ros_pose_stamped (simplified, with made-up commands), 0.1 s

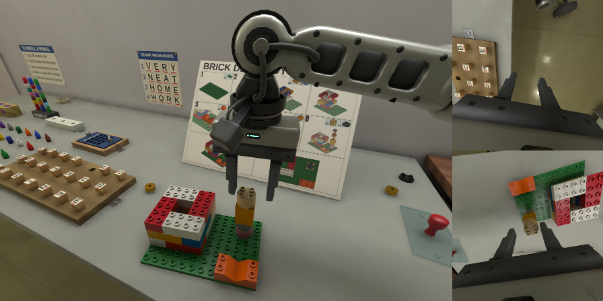R 389 -40 116, 0 -1 -100, 26 97 0, 50. L 340 380 122, 0 0 -100, -87 50 0, 44. Base. Head 0 30. Camera 131 0 336, 87 0 -50, 0 -100 0
right_pose: {position: {x: 0.3886, y: -0.0404, z: 0.1158}, orientation: {x: 0.129, y: 0.992, z: -0.002, w: 0.002}}
right_gripper: {position: 0.0502}
left_pose: {position: {x: 0.3403, y: 0.3799, z: 0.1219}, orientation: {x: 0.500, y: -0.866, z: -0.001, w: 0.002}}
left_gripper: {position: 0.0442}
base: {forward: 0.0000, left: 0.0000, turn_left: 0.000}
head: {pan: 0.000, tilt: 0.524}

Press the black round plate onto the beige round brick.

right_pose: {position: {x: 0.3906, y: -0.0834, z: 0.1358}, orientation: {x: 0.189, y: 0.982, z: -0.002, w: 0.001}}
left_pose: {position: {x: 0.3401, y: 0.3798, z: 0.1220}, orientation: {x: 0.500, y: -0.866, z: -0.001, w: 0.002}}
head: {pan: -0.002, tilt: 0.523}
